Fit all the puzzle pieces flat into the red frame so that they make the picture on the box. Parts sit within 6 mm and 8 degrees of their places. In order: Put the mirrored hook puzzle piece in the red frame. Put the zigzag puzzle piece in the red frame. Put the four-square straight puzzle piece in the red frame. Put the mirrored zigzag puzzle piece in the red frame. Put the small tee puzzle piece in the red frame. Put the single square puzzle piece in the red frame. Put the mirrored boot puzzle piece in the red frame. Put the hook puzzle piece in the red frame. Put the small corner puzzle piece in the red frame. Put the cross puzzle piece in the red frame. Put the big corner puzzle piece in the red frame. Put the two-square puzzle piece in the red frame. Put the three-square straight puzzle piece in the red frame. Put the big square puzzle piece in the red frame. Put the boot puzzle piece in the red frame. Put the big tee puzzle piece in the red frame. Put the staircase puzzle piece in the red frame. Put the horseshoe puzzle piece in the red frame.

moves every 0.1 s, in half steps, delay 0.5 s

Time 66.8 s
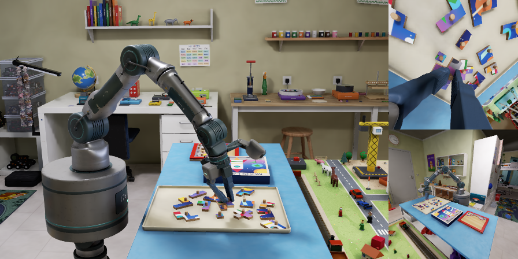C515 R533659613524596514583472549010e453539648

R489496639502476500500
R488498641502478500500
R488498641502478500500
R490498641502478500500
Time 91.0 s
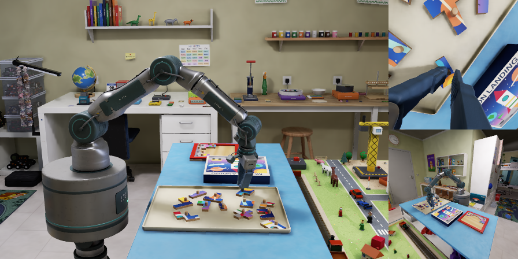C515 R548669665493596526475473593015e475555666

R498504500
hold
hold
hold
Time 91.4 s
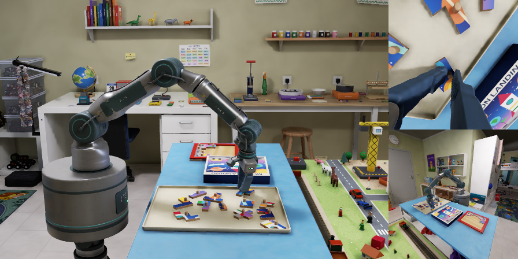C515 R548672665493596526475473593015e476557666

hold
R498498502
R497498503
hold
hold
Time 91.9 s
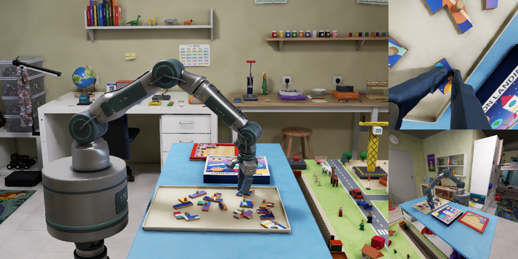C515 R548673665493596526475473593015e477557666

hold
R498498500500500500494
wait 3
R500500502
hold
hold
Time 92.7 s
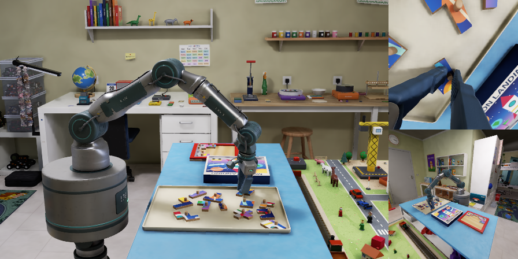C515 R548673665493596526475473593015e477557666

hold
R498494502
R498488502
R498474502
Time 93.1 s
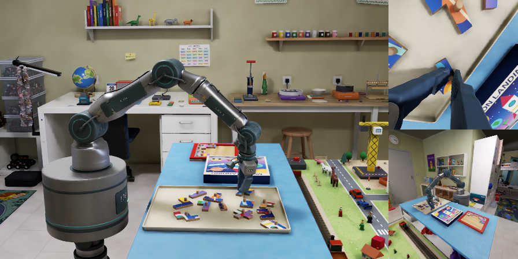C515 R548673665493596526475473593010e477557666

R498462502
R498452512500504500500
R499450526500508500500
R496452556500514500500
R495458583500518500500
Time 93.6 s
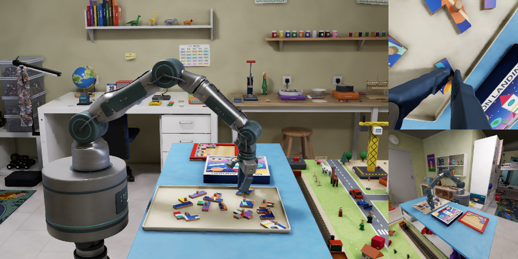C515 R548671665493596526475473593010e476556666

R491472611500522500500
R489486627500524500500
R489494637500526500500
R491496637500526498500
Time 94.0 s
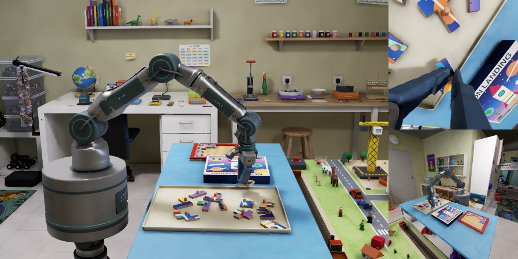C515 R548662671494596527480473594010e472550670

R490496635500526498500
R490498635502526498500
R490498635502526498500
R490498635502524498500
